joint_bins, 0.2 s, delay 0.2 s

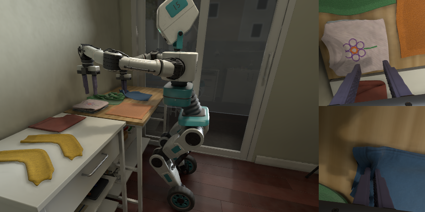R joints 99 28 -112 71 -76 77 -51, 563 -196 778, -2 0 -100, -100 -1 2, 8. L joints 99 36 -89 70 95 -99 -55, 564 259 889, -1 0 -100, -100 -1 1, 50. Torso joints 238. Base. Camera -96 1094 1163, 23 -91 -34, -97 -25 3

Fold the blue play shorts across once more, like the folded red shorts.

128 128 128 129 128 128 128 15 128 128 128 128 128 128 128 99 128 128 128 128
